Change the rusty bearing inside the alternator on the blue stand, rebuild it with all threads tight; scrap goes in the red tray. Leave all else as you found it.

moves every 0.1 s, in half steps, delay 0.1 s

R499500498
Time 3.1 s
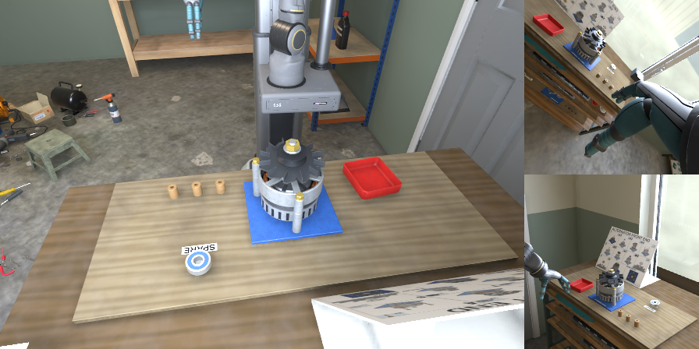C542 R455562473500600500505500400081t513490603i518589604m503590605e520520534

B503498501
B512494503
B524489505
B535484508
B545479510
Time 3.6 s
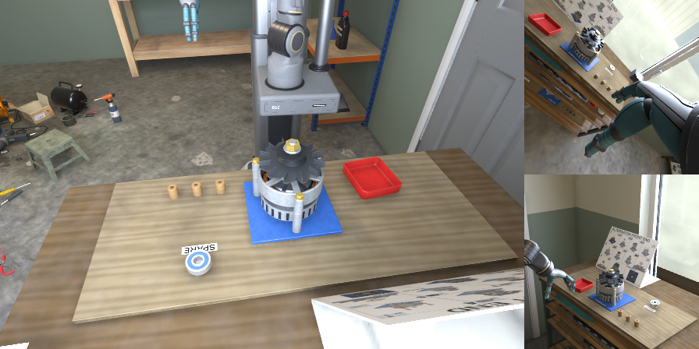C542 R453562466500600500506500400081t513490603i518589604m503590605e518520529

B553475512
B558473513
B560472513
B560472513
B556474513
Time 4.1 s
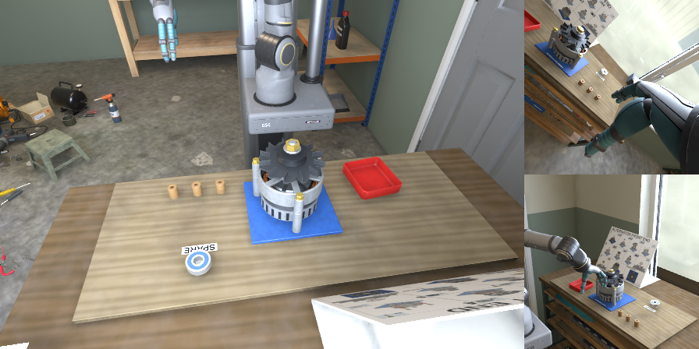C542 R445562434500600500510500401081t513490603i518589604m503590605e508520501

B550476512
B542480510
B532485507
B520491504
B509496502
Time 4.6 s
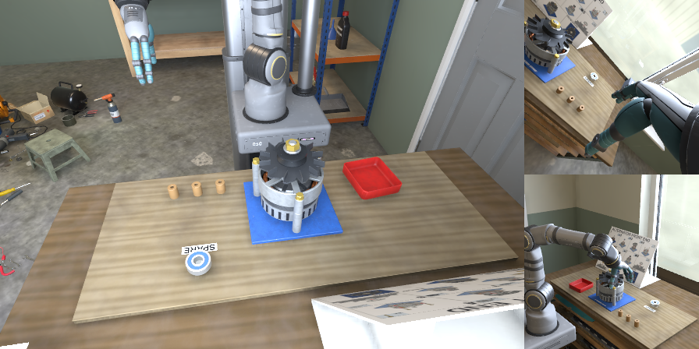C542 R439562408500600500514500401081t513490603i518589604m503590605e500520476

hold
hold
hold
R500500497
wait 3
R505502494502502499500
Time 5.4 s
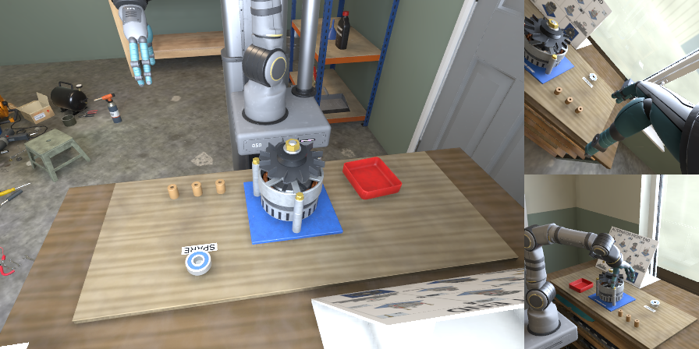C542 R439562407500600500514500401081t513490603i518589604m503590605e499520474

R515504484508504497500
R532508469514506495500
R553510454520510493500
R574512439525516494500
R595512426528522497500e501500502
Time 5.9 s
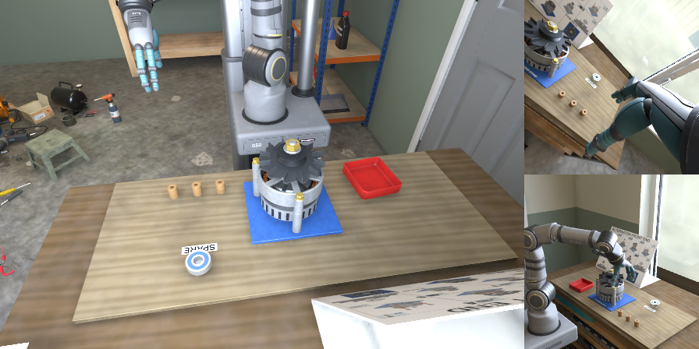C542 R445563403503600507510507401081t513490603i518589604m503590605e499520473

R612510419527526503500e501500502
R628506415520528508500e502500503
R640500414513530511500e504500502
R651494415502532513500e504500502
R657488423491530514500e502500503
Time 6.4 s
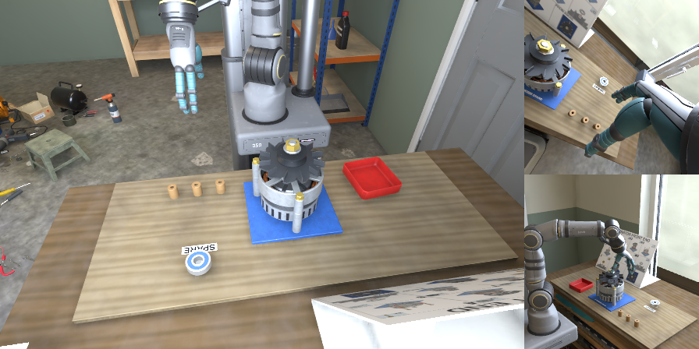C542 R469565387503597522491523403081t513490603i518589604m503590605e500520473

R660482431482528513500e504500505
R657476443474522509500e504500505
R645474454472518503500e504500505
R627476467473514500500e502500506
R602480478476510498500e501500504
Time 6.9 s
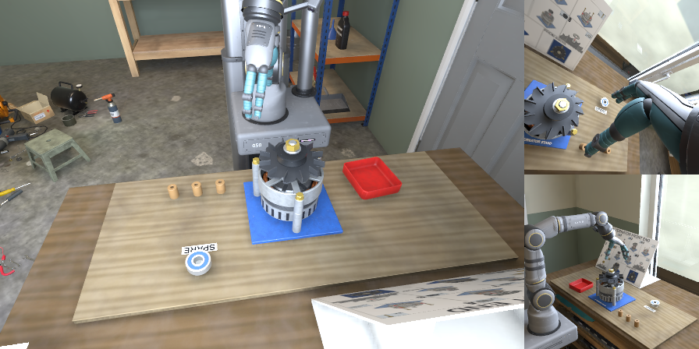C542 R500561375498600510474509404081t513490603i518589604m503590605e500520474

R572484487483506497500
R541490492490502497500
hold
hold
hold
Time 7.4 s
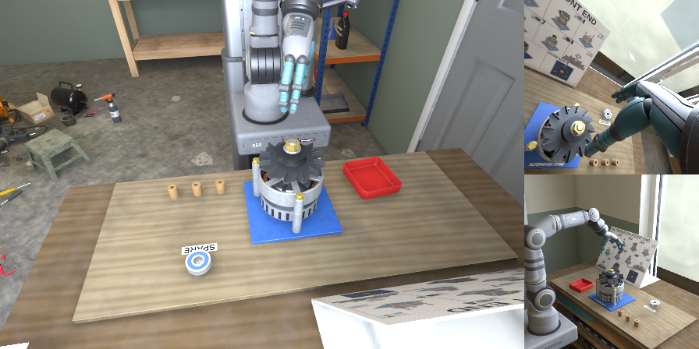C542 R512559372500600500470500404081t513490603i518589604m503590605e500520474

hold
hold
hold
hold
R498500497
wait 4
Rm500498500
Ri498500500m500483498
Ri496500500m500460486
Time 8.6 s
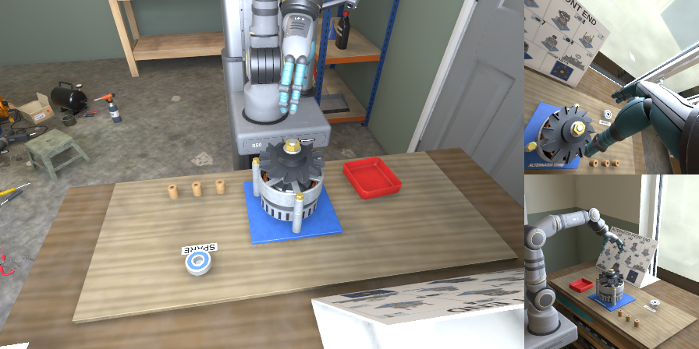C542 R512559372500600500471500404081t513490603i518589604m503589605e500520474

Ri496500500m501452466
Ri497500500m502466461
Rm502486471
Rm501497487
hold
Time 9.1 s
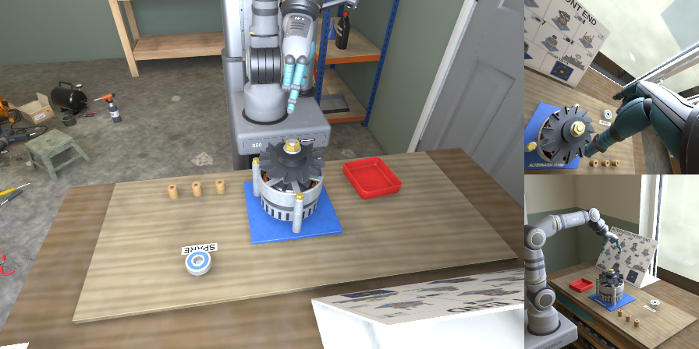C542 R512559372500600500471500404061t513490603i513589604m505537567e500520474

hold
R497506500e500508503
R497522500e500522503
R499540498e500538503
R499556498e500550503
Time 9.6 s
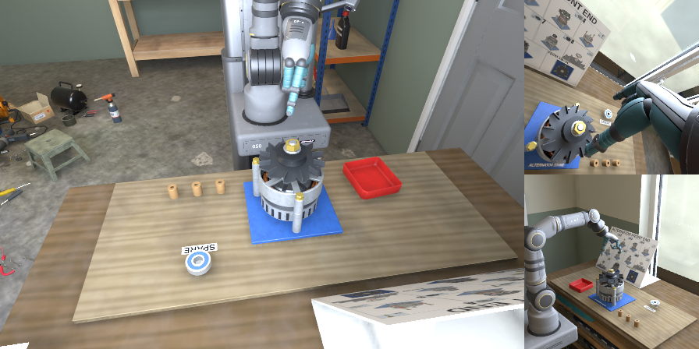C542 R512561372500600500471500404061t513489603i513589604m505537563e500521474

R499562498e500556503
R499558498e500558503
R499544498e500554500
hold
hold
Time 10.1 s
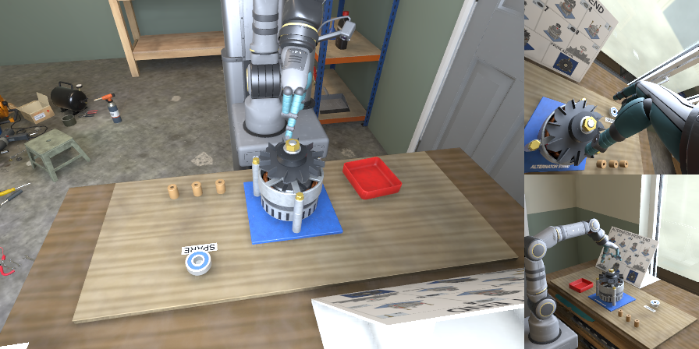C542 R512572372500600500471500404061t513489603i513589604m505537563e500532474

hold
hold
R500512500500504500500t500503501i500497501
R500522500498508501500t500509501i500491501
R499530498498512501500t500511501i500489501
R499532498498514501500t500512500i500487500
